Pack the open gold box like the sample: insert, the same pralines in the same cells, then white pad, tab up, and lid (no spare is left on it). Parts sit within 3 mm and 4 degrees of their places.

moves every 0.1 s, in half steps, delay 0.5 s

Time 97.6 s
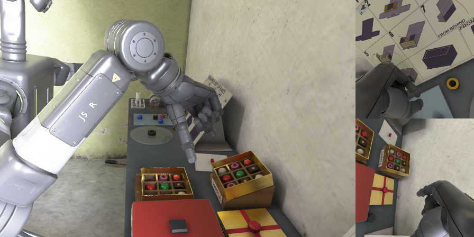C521 R512553367548585479541500591072t515488623i516605624m506544575r490540566l479539560e435565328 L495610588496600500404496474000t515463625i516445626m506457574r490460566l479461559e395571585

Lm500500497r500500497l500500497
Lm500500497r500500497
L500500508500496500500t501497499i501503499
L501504524500486500500t500504500i499495501m500500501r500500501l501500500
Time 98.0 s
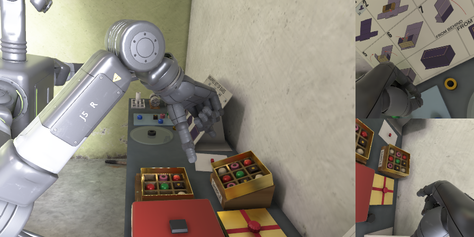C521 R512553367548585478541500591072t515488623i516605624m506544575r490540566l479539560e435565328 L495611588496600499404496474000t515460625i517448626m506456574r490460566l479461559e395571585

L500510541500478500500t500513500i499484501m500500503l500500502
L500514555500474500500t500516500i498481500m500500504r500500502
L502516561500470500500m500500503r500500502l500500502
L503516558500468500500r500500502
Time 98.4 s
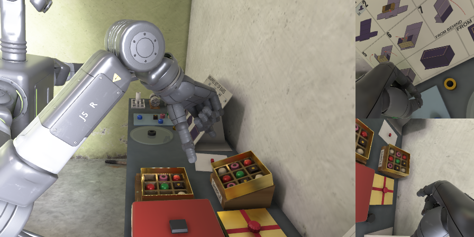C521 R512553367548585479541500591072t515488623i516605624m506544575r490540566l479539560e435565328 L495611588496600499404496473000t515461624i517449625m506456570r490460562l478461556e395571585

L504514550500466500500t500502500l501500501
L502512542502466500500
L500512533502468500500
L498514523502474500500
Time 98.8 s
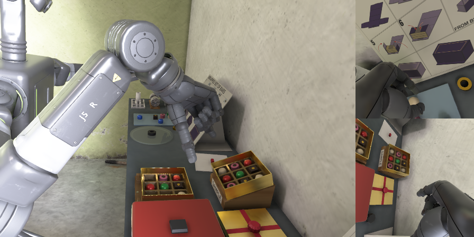C521 R512553367548585479541500591072t515488623i516605624m506544575r490540566l479539560e435565328 L496614598496600498410496457015t515475624i515432626m506456574r490460564l478461558e397572584

L498512513500480498500
hold
hold
hold
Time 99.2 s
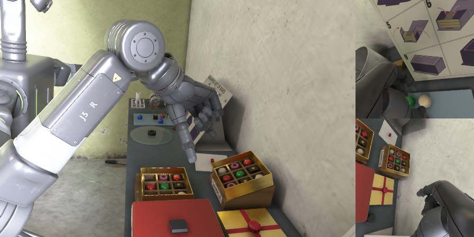C521 R512553367548585478541500591072t515488623i516605624m506544575r490540566l479539560e435565328 L496617607496600497422495437019t515477624i515430625m506456574r490460566l479461559e401573582

L498514498
L498530498500500502500
L498540498
L498534500
